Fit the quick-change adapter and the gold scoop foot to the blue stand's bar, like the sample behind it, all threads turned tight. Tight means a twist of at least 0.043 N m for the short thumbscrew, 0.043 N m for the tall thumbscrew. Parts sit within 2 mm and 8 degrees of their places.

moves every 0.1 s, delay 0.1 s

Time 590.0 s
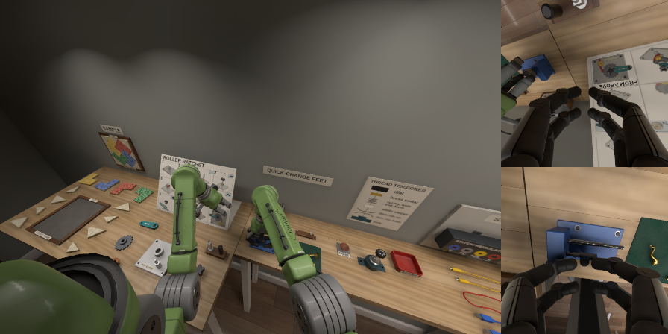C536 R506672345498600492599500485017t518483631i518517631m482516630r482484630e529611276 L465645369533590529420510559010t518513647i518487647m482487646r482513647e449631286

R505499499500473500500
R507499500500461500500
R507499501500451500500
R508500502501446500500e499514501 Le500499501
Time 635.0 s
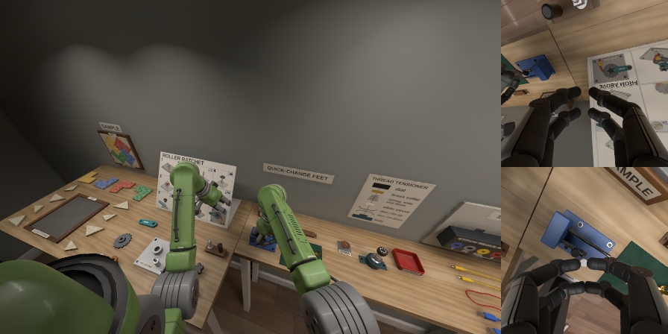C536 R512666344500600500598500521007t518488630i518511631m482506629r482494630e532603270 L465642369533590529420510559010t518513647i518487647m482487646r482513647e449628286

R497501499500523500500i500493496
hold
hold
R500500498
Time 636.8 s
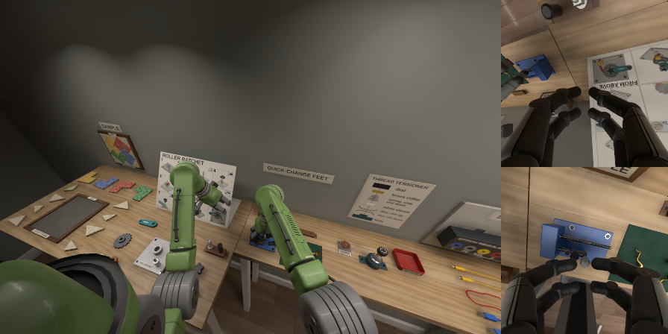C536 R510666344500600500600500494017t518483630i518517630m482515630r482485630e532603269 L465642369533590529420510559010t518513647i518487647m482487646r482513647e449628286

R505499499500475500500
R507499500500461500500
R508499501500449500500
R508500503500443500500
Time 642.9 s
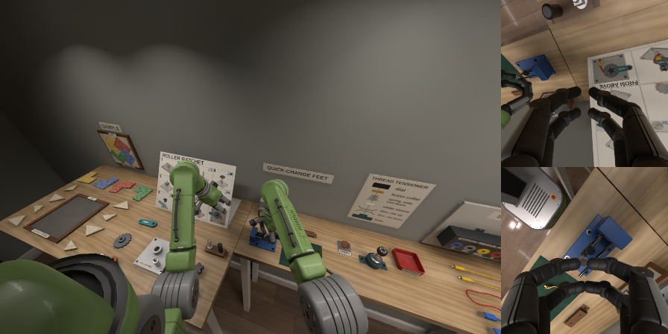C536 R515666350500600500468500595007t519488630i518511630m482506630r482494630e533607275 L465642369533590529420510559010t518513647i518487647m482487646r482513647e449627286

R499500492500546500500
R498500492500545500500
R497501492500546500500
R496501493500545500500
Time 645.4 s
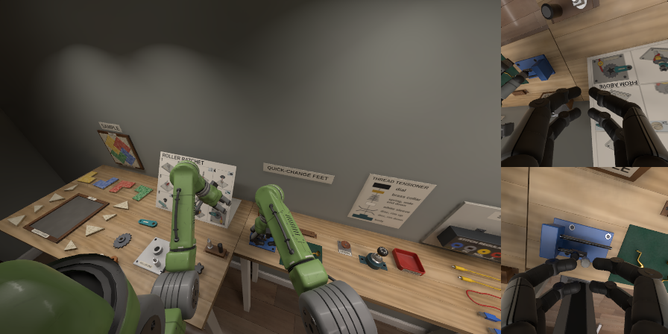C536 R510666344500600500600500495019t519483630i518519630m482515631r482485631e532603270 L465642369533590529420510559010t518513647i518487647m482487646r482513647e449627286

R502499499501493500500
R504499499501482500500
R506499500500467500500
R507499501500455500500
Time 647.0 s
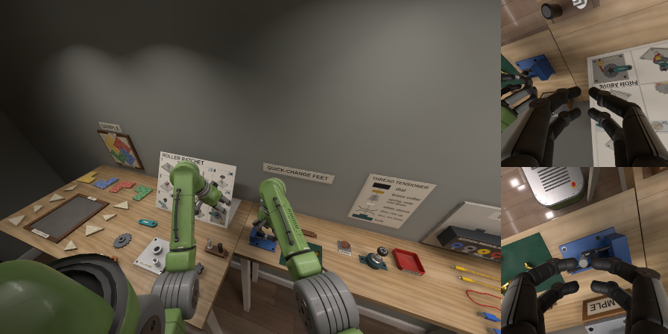C536 R513666352500600500414500551016t519484631i518517630m482516631r482484631e532611277 L465642369533590529420510559010t518513647i518487647m482487646r482513647e449627286

R491499500500439500500
R491499498500440500500
R492500496500440500500
R493500494500440500500
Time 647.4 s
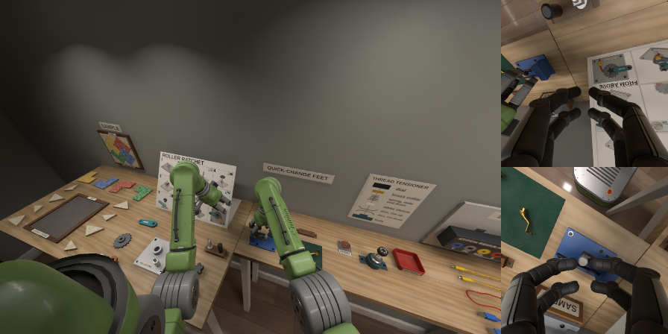C536 R509666353500600500405500468016t519484631i518517630m482516631r482484631e530614279 L465642368533590529420510559010t518513647i518487647m482487646r482513647e449627286

R494499492500441500500
R495499492500443500500
R497500492500452500500
R498499494500464500500
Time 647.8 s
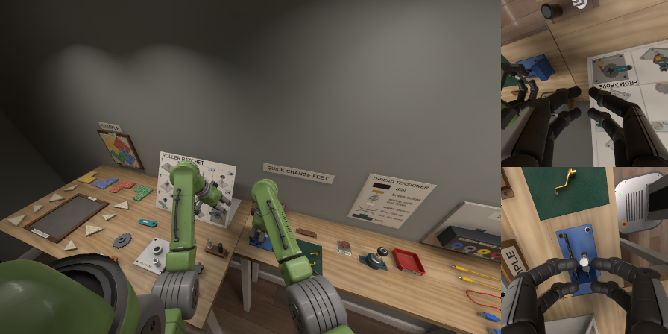C536 R506666350500600500460500409016t519484631i518517630m482516631r482484631e529618278 L465642368533590529420510559010t518513647i518487647m482487646r482513647e449627286

R500499495500480500500
R500499497500491500500
hold
R501500499
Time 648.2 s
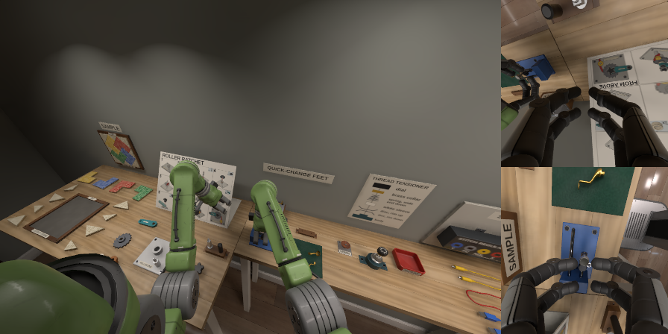C536 R506666349500600500485500401016t519484631i518517630m482516631r482484631e528620277 L465642369533590529420510559010t518513647i518487647m482487646r482513647e449627286

hold
R502499499
R502499498
R502499498
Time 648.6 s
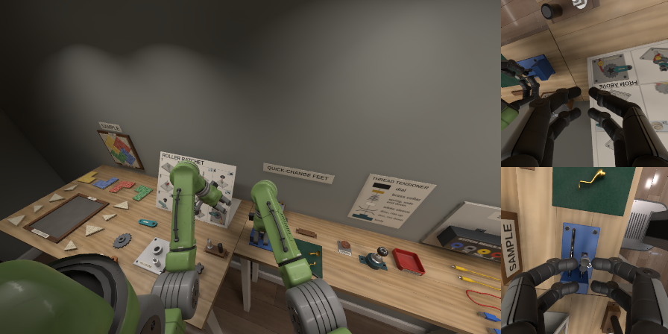C536 R506666349500600500484500401016t519484631i518517630m482516631r482484631e528620277 L465642369533590529420510559010t518513647i518487647m482487646r482513647e449627286

hold
hold
Rt500502500i500499500m500499500r500501500
Rt500505500i500495500m500495500r500505500
hold
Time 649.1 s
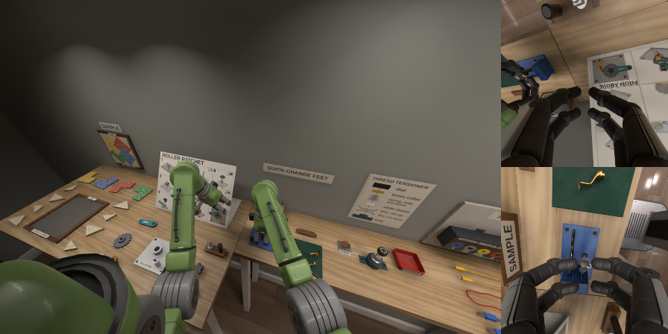C536 R506666349500600500484500401015t519485631i518516630m482516631r482484631e529620277 L465642369533590529420510559010t518513647i518487647m482487646r482513647e449627286

Rt500504500i500495500m500495500r500505500
Rt500499500i500499500m500495500r500505500
Rm500495500r500505500
Rm500495500r500505500
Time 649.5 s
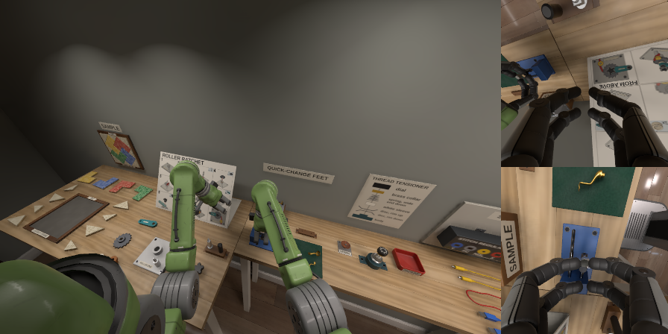C536 R506666349500600500484500401009t519487631i518513631m482510631r482490631e529620277 L465642369533590529420510559010t518513647i518487647m482487646r482513647e449627286

Rt500501499i500498499m500499499r500501499
Rt500503498i500495498m500497498r500503498
Rt500505497i500492496m500495496r500506496
Rt500506497i500491496m500493496r500507496
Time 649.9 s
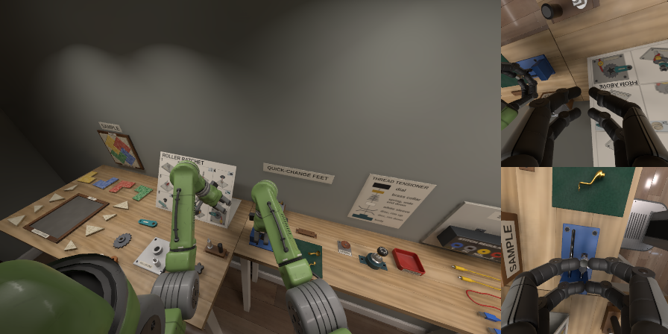C536 R506666349500600500484500401008t519487630i518512630m482507630r482493630e529620277 L465642369533590529420510559010t518513647i518487647m482487646r482513647e449627286

R501499500500508500500m500494496r500506496
R501499501500518500500t500506497m500493496r500507496
R502500503500530500500
R503500504501539500500i500491495
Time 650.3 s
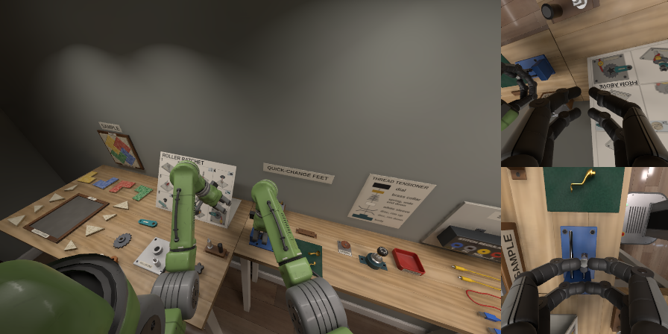C536 R507666350500600500468500405007t519488630i518512631m482506629r482494629e529619277 L465642369533590529420510559010t518513647i518487647m482487646r482513647e449627286

R504500505501544500500
R505500504500545501500
R506500503500545501500
R506500503500546500500
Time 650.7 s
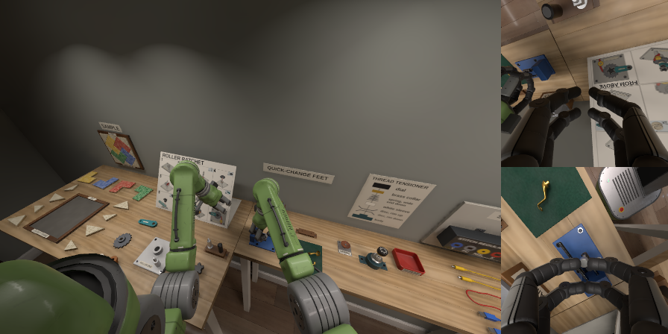C536 R508666352500600500419500442007t519488630i518512630m482506629r482494629e529615278 L465642369533590529420510559010t518513647i518487647m482487646r482513647e449627286

R507500501500546500500
R507500500501546500500
R507500499501545500500
R507500498500545500500e503497499
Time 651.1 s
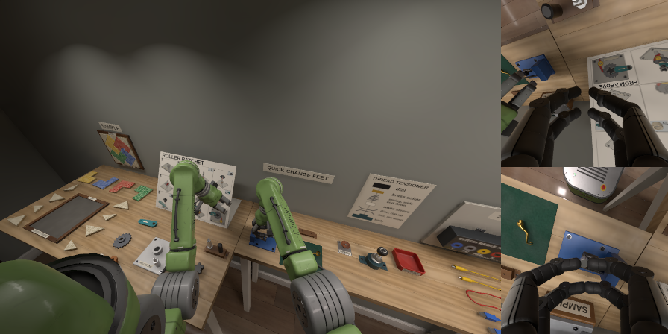C536 R511666353500600500400500503007t519488630i518512630m482506629r482494629e530612278 L465642369533590529420510559010t518513647i518487647m482487646r482513647e449627286

R507500496500545500500
R507500496500546500500
R506500495500546500500
R505500494501546500500
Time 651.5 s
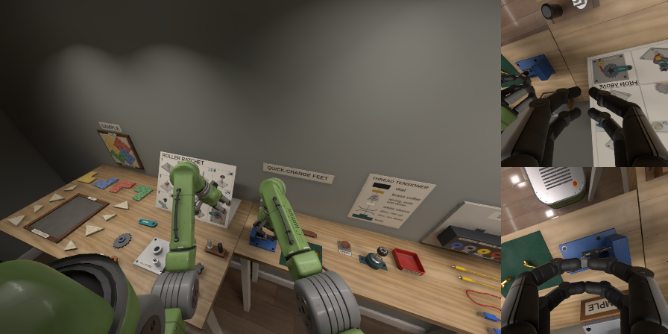C536 R513666352500600500423500563007t519488630i518512630m482506629r482494629e532610277 L465642369533590529420510559010t518513647i518487647m482487646r482513647e449627286

R504500493501545500500e503499493
R504500492500545500500
R503500492500546500500
R501500492500546500500
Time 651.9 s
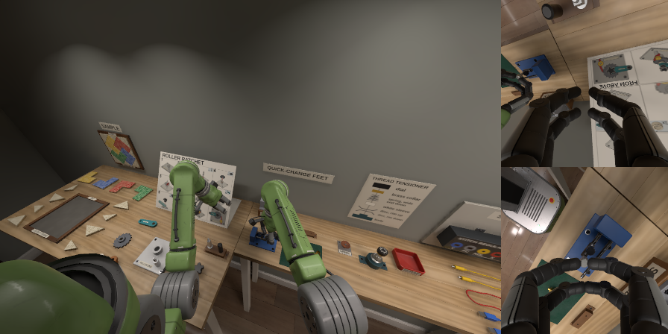C536 R515666350500600500476500597007t519488630i518512631m482506629r482494629e533608275 L465642369533590529420510559010t518513647i518487647m482487646r482513647e449627286

R500500492500545500500
R499500492500545500500
R498500492500546500500
R497500493500546500500
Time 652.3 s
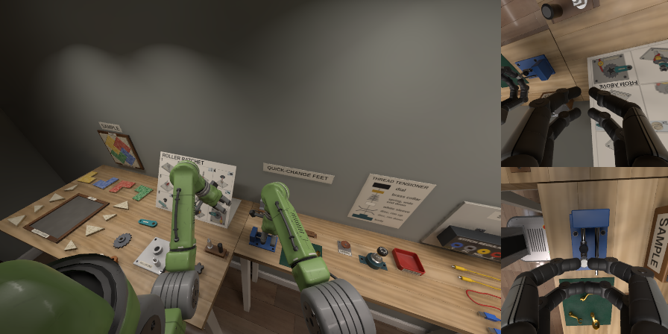C536 R515666347500600500540500592007t519489630i518512630m482506629r482494629e533605272 L465642369533590529420510559010t518513647i518487647m482487646r482513647e449627286

R496500494500546500500
R495500494500545500500
R494500495500545500500
R494500496500545500500t499505498
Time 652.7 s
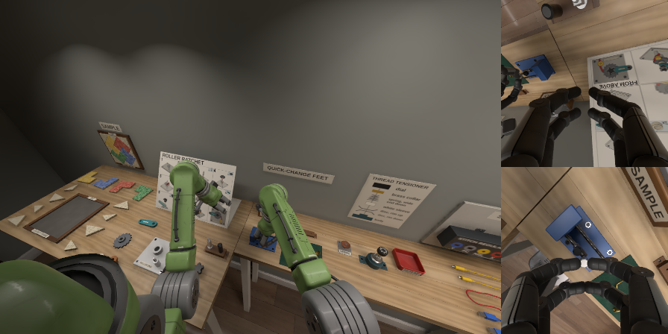C536 R513666345500600500587500549007t519489630i518512630m482506629r482494629e533603270 L465642369533590529420510559010t518513647i518487647m482487646r482513647e449627286

R495500497500540500500
R496500498500532500500
R497500498500520500500
R499500498500509500500
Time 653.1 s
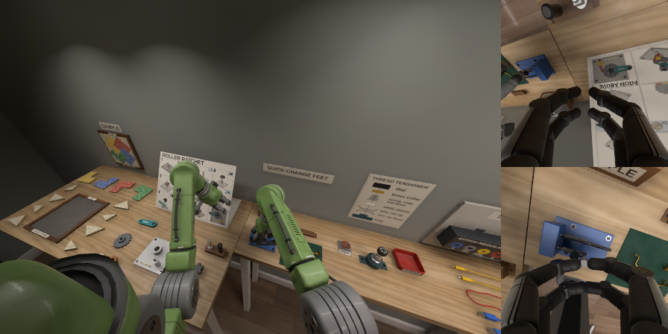C536 R510666344500600500600500498007t518488630i518512631m482506629r482494629e532603270 L465642369533590529420510559010t518513647i518487647m482487646r482513647e449627286

hold
R501500499
Rt500504498m500494497r500506497
Rt500502499i500496498m500497499r500503499
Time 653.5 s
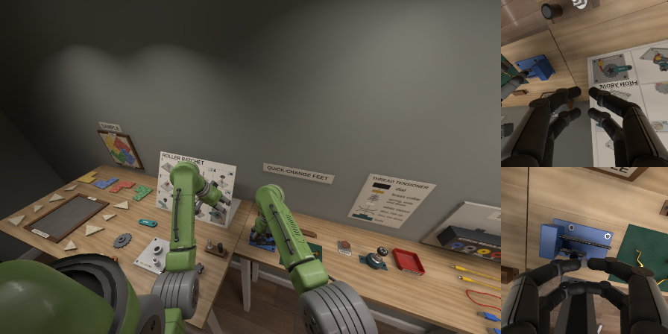C536 R510666344500600500600500494007t518488630i518512631m482506629r482494629e532603270 L465642369533590529420510559010t518513647i518487647m482487646r482513647e449627286

Rt500499500i500501500m500501500r500499500
hold
Rt500498500i500502500m500502500r500498500
Rt500497500i500502500m500502500r500498500
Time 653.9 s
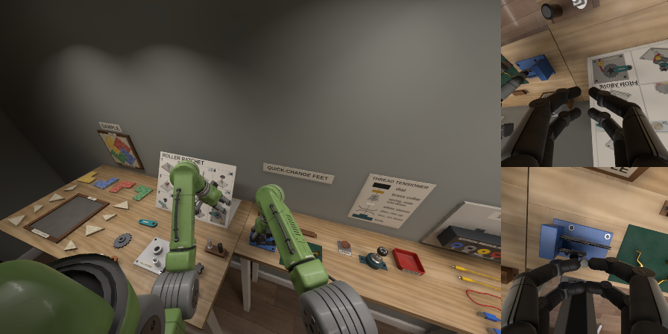C536 R510666344500600500600500494009t518487630i518513631m482507630r482493630e532603270 L465642369533590529420510559010t518513647i518487647m482487646r482513647e449627286

Rt500495500i500504500m500504500r500496500
Ri500504500
Rt500499500i500502500m500506500r500494500
Rr500495500
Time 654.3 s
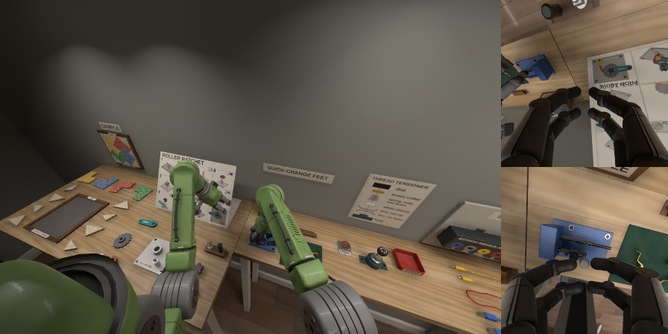C536 R510666344500600500600500494017t518483630i518517631m482511630r482489630e532603270 L465642369533590529420510559010t518513647i518487647m482487646r482513647e449627286

Ri500499500m500504501
R501495498r500497501
R501490498
R508485498
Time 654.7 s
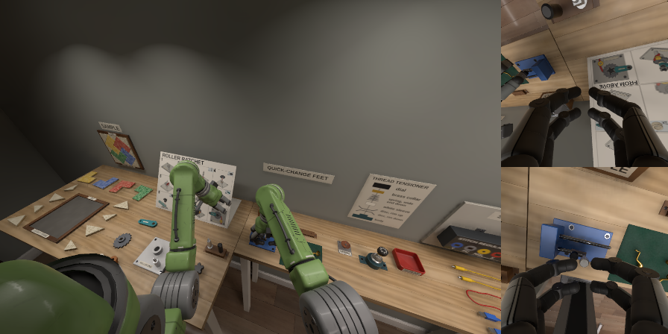C536 R510665344500600500600500494016t518484630i518516631m482515631r482485630e532602269 L465642369533590529420510559010t518513647i518487647m482487646r482513647e449627286

R517482498
R529480496501498501500 L506499497500499501500
R539477495501495502500 L513499495500498501500
R545479492502488506500 L524500492499496502500
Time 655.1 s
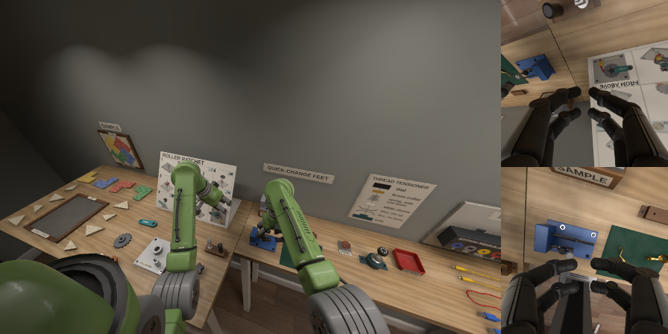C536 R519658343499600501600501496016t518484630i518516631m482515631r482484631e535600267 L466642368532590529419510558010t518513647i518487647m482487646r482513647e450627285

R548484491504479509500 L533501490498495503500
R545490490506472511500 L543501487498493504500
R540495491507470512500 L549501486497492505500
R536498492509470511500 L553501485497492505500
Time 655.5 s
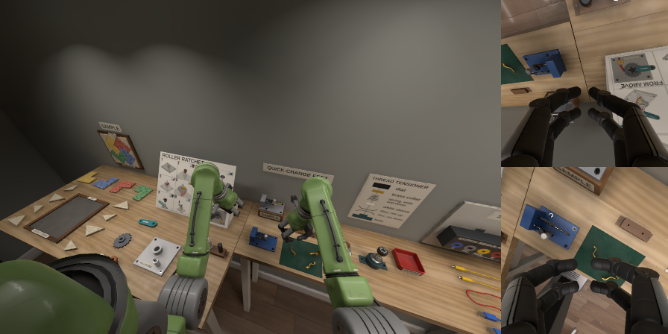C536 R536652340485599505595513528016t518484630i518516631m482515631r482484631e544604262 L480642364525592529414508550010t518513647i518487647m482487646r482513647e455628283

R535499493512471510500 L554501485497492505500
R533499493514471509500 L554501484497491505500
R533499493516472508500 L554501484497491505500
R532499494518472506500 L554502484497491504500
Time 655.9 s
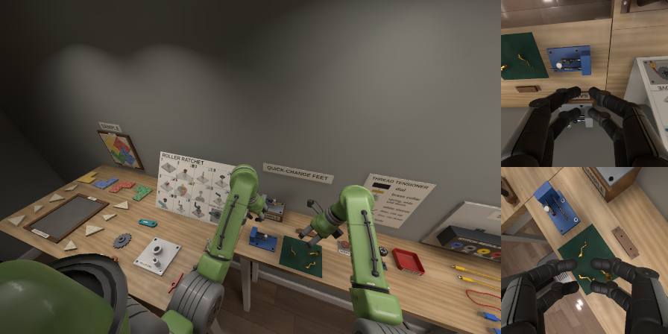C536 R550651338467594512573517566016t518484630i518516631m482515631r482484631e552609257 L502643358514595527408502539010t518513647i518487647m482487646r482513647e464625282

R530500495520473505500 L553501484497491504500
R529499496521475503500 L553501484497492504500
R529499496523476501500 L553501485497492505500
R527499496524476500500 L553501485497491505500
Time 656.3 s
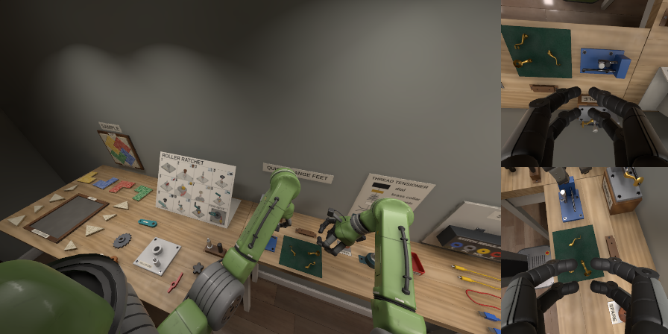C536 R562651337455586524543497590016t518484630i518516631m482515631r482484631e558615254 L524644352504597524404497527010t518513647i518487647m482487646r482513647e475619284

R527499496525477498500 L553501485498491504500
R526498497525479496500 L552502484498492504500
R525497497526480495500 L551503484497492504500
R524496497526481494500 L549504486497492504500
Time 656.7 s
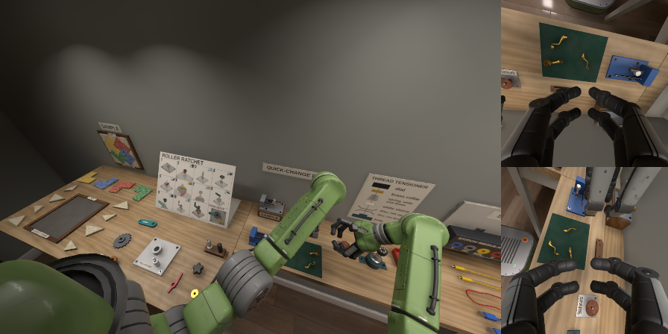C536 R573650336448576538512463592016t518484630i518516631m482515631r482484631e563620251 L546645346493598520402490515010t518513647i518487647m482487646r482513647e490610287

R524496496527482492500 L545507487498492503500
R523496496527482490500 L539514489498493502500
R522496496527484489500 L531520491498495502500
R521495496527485488500 L518526495499497501500
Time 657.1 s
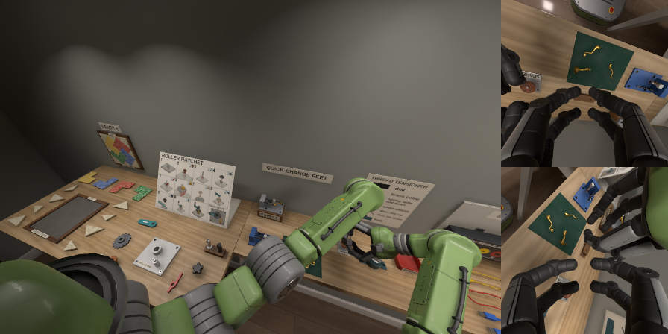C536 R583648335444566551484431571016t518484630i518516631m482515631r482484631e567626248 L563650341485598515401484505010t518513647i518487647m482487646r482513647e506600290

R520494495527486487500 L506529499
R518494495526487487500 L498528502
R516495495523489489500 L496522502
R512496496518492491500 L497513500500500499500
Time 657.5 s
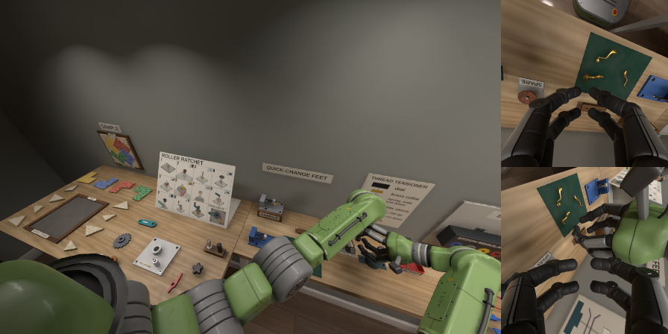C536 R592646334444554563460416537016t518484630i518516631m482515631r482484631e570630246 L567661341484598515401483503010t518513647i518487647m482487646r482513647e511602291

R509498496512494494500
R505498497507497496500 L499501499
Re507521505 Le501509501
hold
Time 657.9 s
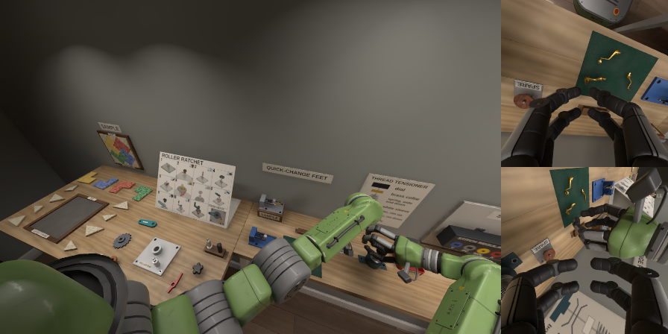C536 R596645333443548567451415520016t518484630i518516631m482515631r482484631e572632245 L567664341484598515401484503010t518513647i518487647m482487646r482513647e510604291

hold
R498499500
Re507520506
R498499500 L498499499
R497499500 L497499500
